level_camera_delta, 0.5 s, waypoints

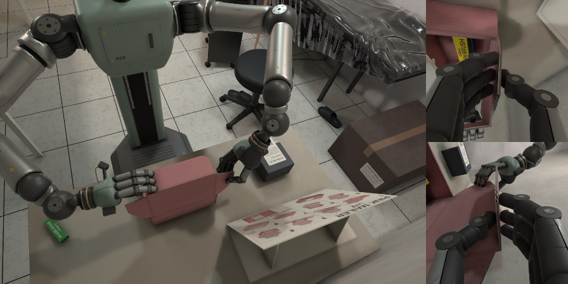R -128 678 329, 95 1 30, 4 -99 -10, 2, tips 0 -9 145, 23 11 148, 0 11 147, -23 10 148. L 101 731 385, -48 82 -31, 47 -7 -88, 0, tips 0 8 144, 23 -6 146, 0 -7 147, -23 -9 145. Base. Camera 898, 6 81 58, 100 -7 0

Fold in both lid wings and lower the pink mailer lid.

R450492482525500511526t500486500i500515498m500512499r500512498 L500499500499499500501t500480489i500511494m500513494r500510496 B500500500
